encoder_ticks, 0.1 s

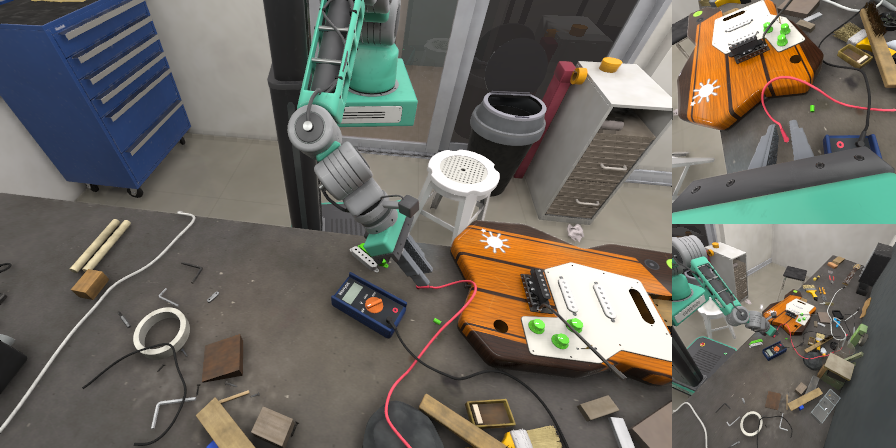R joints 106 50 8 76 -47 30 127, 117 -605 55, 59 -25 -77, -39 -92 0, 21. Torso joints 533. Camera -51 -974 601, 0 68 -74, 100 -1 -1
3254,2620,2136,2917,1517,2385,3489,21,533

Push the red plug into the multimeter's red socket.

3251,2658,2138,2888,1516,2394,3468,21,533
